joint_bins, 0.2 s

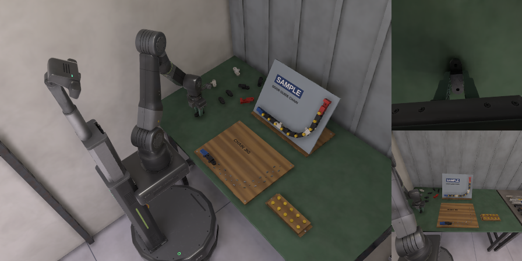R joints -27 36 112 1 31 24, 411 108 21, 0 0 -100, 5 -100 0, 21. Torso joints 481. Base. Camera -204 -1047 1393, 29 59 -76, 80 -59 -15

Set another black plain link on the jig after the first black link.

129 119 127 128 138 128 28 128 128 128 128
